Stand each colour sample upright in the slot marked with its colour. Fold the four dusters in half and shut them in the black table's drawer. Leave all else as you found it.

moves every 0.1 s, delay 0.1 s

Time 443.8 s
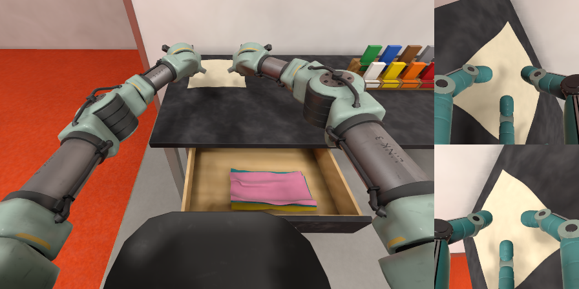C549 R526592440500547588500588453038t500473646i523514646m476513646e557554324 L477592439501547588500412547038t500527646i523486646m476487647e444565323 E500549

R500529497e494532500 L499529497e505528501
R500529497e495533500 L499530498e506529500
R500525496e496531500 L500525497e505527501
R500517496e496524500 L500516497e505521501
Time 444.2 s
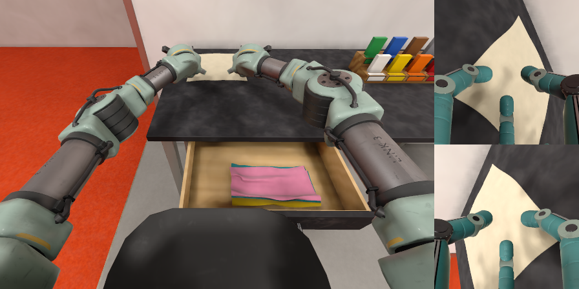C549 R526593440500547588500588453038t500473646i523514646m476513646e556553324 L476593439501547588500412547038t500527646i523486646m476487647e444565323 E500549

Le505512501
hold
hold
L500499497
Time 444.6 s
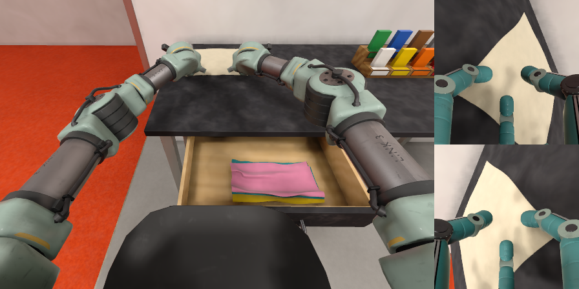C549 R526591440500547588500588453038t500473646i523514646m476513646e557553324 L476591439501547588500412547038t500527646i523486646m476487647e444566323 E500549

hold
hold
R500502499 L500502499
R500504500 L500504501
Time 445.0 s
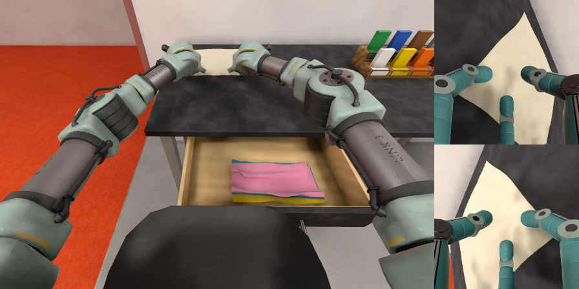C549 R526592440500547588500588453038t500473646i523514646m476513646e557554324 L477592439501547588500412547038t500527646i523486646m476487647e444566323 E500549

R500507502 L500508502500499500500
R501509503 L500509503
R501509502 L500509501
R500508500 L500508500
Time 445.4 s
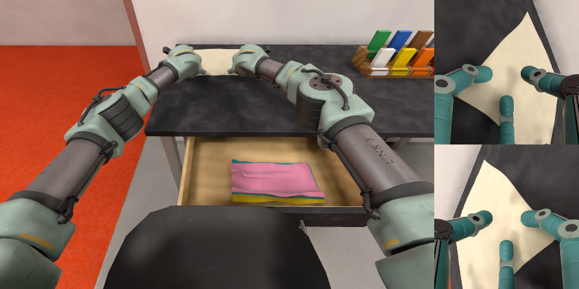C549 R526595442500547588500588453038t500473646i523514646m476513646e553556324 L477595441500547588500412547038t500527646i523486646m476487647e447566323 E500549

R500506498 L500506498
R500504496 L500504498
hold
L500503498
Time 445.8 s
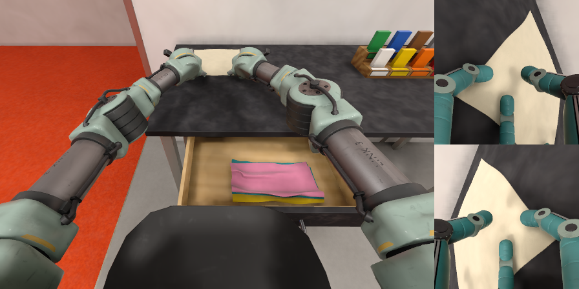C549 R526596443500547588500588453037t500473646i524513646m477512646e549559324 L477596442500547588500412547037t500527646i524488646m477488646e450567324 E500549

Rm500502501
Rm500503501 Li500498501m500498501
Lm499497501
Ri500503501m501504501 Li500497501
L499502497
R500502495m501505500 L499502496i499496500m499496500
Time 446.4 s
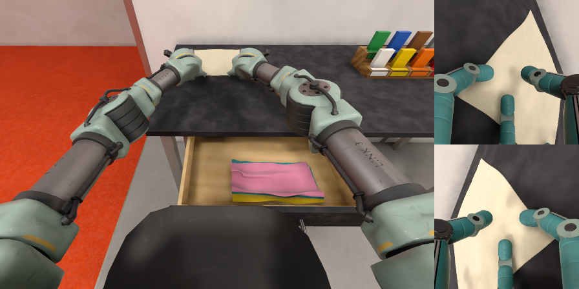C549 R526597443500547588500588453037t500473647i523512646m476512647e549559325 L477597442500547588500412547037t500527646i524488646m477488647e450566324 E500549

R500502491i500504501 L499502492
R501502485499501499500m501505500 L500502487m499495500
R501502477i500505500m500506500 L500502479499500500500i500495501m499495501
R501501469498500499500 L500502471i500494501m499494501
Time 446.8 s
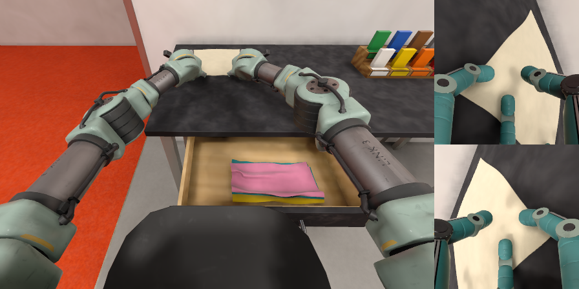C549 R526597441501547588500588453036t500473647i523511647m477511646e552558324 L477597440500547588500412547036t500527646i523489646m477489646e447568323 E500549

R500501462498500500500i500506500m500507500 L499502464498500500500i500494501
R500501457497500500500m499507501 L499501459497500501500i500493501m499493501
R500501455497500500500i501506501m499507501 L499501457496500501500i501493501
R500501454496500500500i501506501m499507501e534491495 L499501455496500500500i501493501m499493501
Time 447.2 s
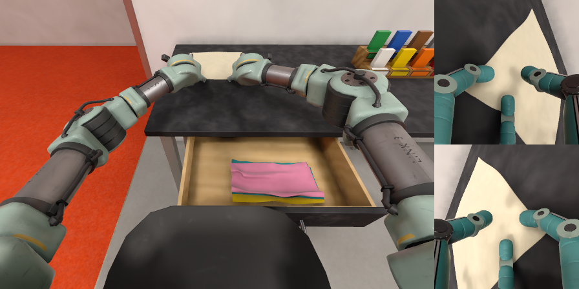C549 R526597430501548588500588452036t500473647i523512646m477512646e567554324 L477597429500548588500412548037t500527646i522488646m477488646e436573322 E500549

R500502454m499507501 L500502455496500500500i501493501m499493501
R500502454496500500500i501506501 L500502455496500500500i502493501
R500502454496500500500m499507501 L500503455496500500500e478509492
R500502454495500500500e522492493 L499503455496500500500i502493501
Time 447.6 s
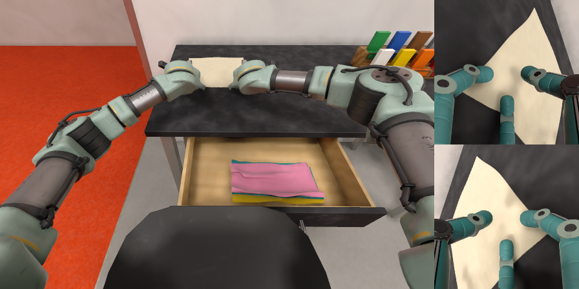C549 R526597416501551586500586449037t500473647i523513646m477513646e578551322 L477597416500551586500414551037t500527646i523487646m476487647e426578319 E500549

R500502453e519492494 L500503455496500500500m499493501
R500502453496500500500i502506501 L500503455495500500500
R500502453496500500500m499507501 L500503455495500500500
R500502454495500500500 L500503455495500500500
